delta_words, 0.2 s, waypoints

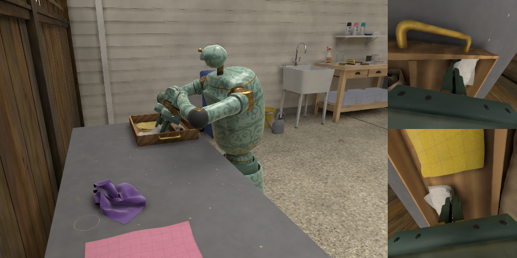R -211 510 1507, -45 86 -23, 82 50 28, 4. L -173 510 1405, -50 86 -9, -82 -51 -28, 3. Base. Camera 563, 0 33 94, 100 0 0

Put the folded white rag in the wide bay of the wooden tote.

R right 7 down 8 away 3 tipaway 0 close 1 L right 6 down 8 away 2 tipaway 0 open 1 B500500500
